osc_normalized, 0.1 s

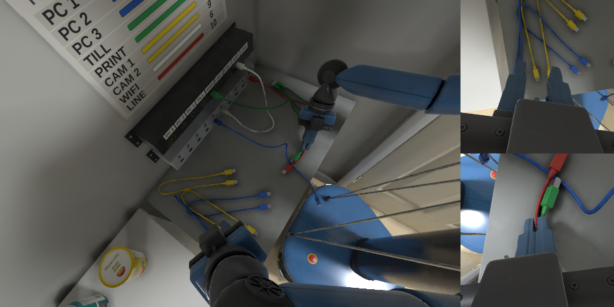R 351 -89 831, -10 53 -84, 94 33 9, 3. L 385 287 1056, 46 -15 -87, -31 -95 0, 28. Base. Camera 308 269 1464, 34 -29 -90, -81 -57 -13

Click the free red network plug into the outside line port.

[0.000, 0.000, 0.000, 0.000, 0.000, 0.000, 1.00, 0.000, 0.000, 0.000, 0.000, 0.000, 0.000, 0.41, 0.000, 0.000, 0.000]
